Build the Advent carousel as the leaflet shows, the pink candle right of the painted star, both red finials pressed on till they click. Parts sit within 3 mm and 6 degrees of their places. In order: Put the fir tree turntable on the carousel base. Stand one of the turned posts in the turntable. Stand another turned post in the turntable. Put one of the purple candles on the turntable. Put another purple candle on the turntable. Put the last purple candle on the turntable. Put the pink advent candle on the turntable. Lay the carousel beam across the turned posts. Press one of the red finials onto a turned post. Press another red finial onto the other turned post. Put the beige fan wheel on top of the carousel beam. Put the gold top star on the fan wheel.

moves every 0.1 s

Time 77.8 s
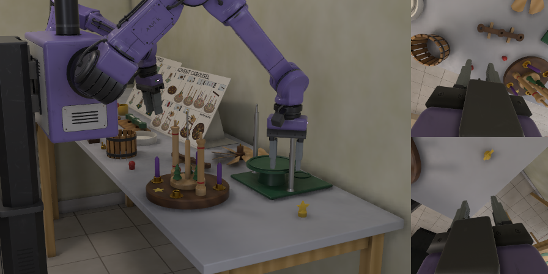C515 R545609583500600500598500479052e487497562 L449602713514598510566498425036e368520737

L490504530502510501500e465570512
L490504528501509501500
L489505526501509500500e474612497
L487506526501509501500e481593488
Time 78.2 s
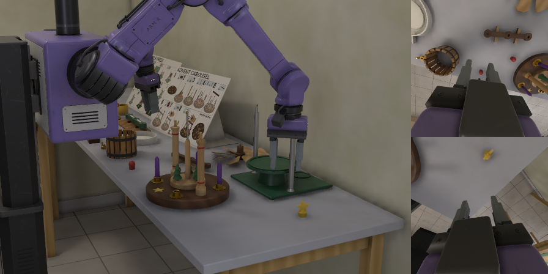C515 R545609582500600500598500479052e487497562 L446603721515598509558499418036e357552740

L486505526502508501500e483562484
L486505527502508501500e484535485
L480505534501512501500e479527481
L471507545501516501500e475528476
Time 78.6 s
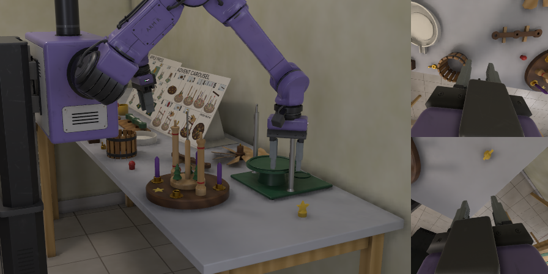C515 R545609582500600500598500479052e487497562 L442605731516598508548499412036e350571734

L463508552501519501500e475534470
L457509553501520501500e480534469
L454509549501520501500e485531470
L452509546501520501500e488525474
